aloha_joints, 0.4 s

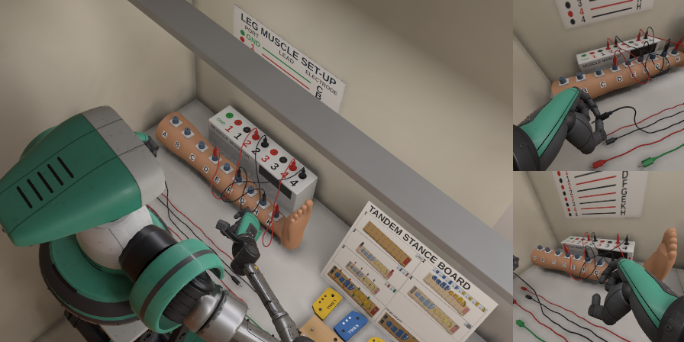R joints 37 62 -82 129 -2 -29 111, 335 -18 994, -1 69 -72, 99 11 9, 11, tips 18 28 107, 17 66 108, 6 43 74, -10 40 66, -22 39 59. L joints -28 13 33 121 61 -73 -13, 308 327 955, 0 -45 -89, -100 0 0, 0, tips 18 -34 106, 18 -56 109, 6 -44 64, -10 -41 57, -22 -42 51. Torso joints 417. Base. Camera -258 -614 2420, 44 38 -81, 71 -70 6
[-0.484, 0.228, 0.578, 2.110, 1.057, -1.274, -0.223, 0.00, 0.018, -0.034, 0.106, 0.018, -0.056, 0.109, 0.006, -0.044, 0.064, -0.010, -0.041, 0.057, -0.022, -0.042, 0.051, 0.652, 1.074, -1.433, 2.247, -0.042, -0.499, 1.944, 0.12, 0.018, 0.028, 0.107, 0.017, 0.066, 0.108, 0.006, 0.043, 0.074, -0.010, 0.040, 0.066, -0.022, 0.039, 0.059, 0.417, 0.000, 0.000, 0.000]

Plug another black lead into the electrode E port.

[-0.462, 0.225, 0.452, 2.202, 1.164, -1.256, 0.020, 0.01, 0.018, -0.041, 0.103, 0.020, -0.049, 0.105, 0.006, -0.044, 0.063, -0.010, -0.042, 0.056, -0.021, -0.041, 0.052, 0.855, 0.832, -1.512, 2.248, 0.066, -0.652, 1.766, 0.12, 0.018, 0.027, 0.106, 0.017, 0.065, 0.108, 0.006, 0.043, 0.074, -0.010, 0.040, 0.066, -0.021, 0.039, 0.059, 0.417, 0.000, 0.000, 0.000]
